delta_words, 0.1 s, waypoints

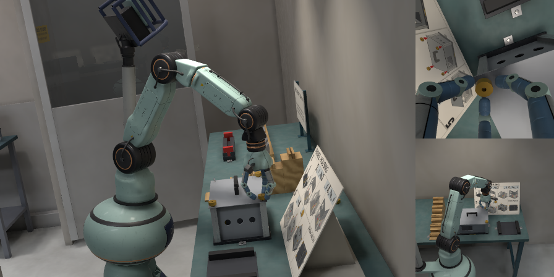R 90 623 1664, 0 100 0, -61 0 79, 34, tips 0 -25 146, 22 13 146, -22 12 146. Base. Camera 1636, -3 24 97, 99 13 0

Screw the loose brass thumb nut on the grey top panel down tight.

R right 0 ccw 6 close 1t500500500i500501500m500499500 B500500500
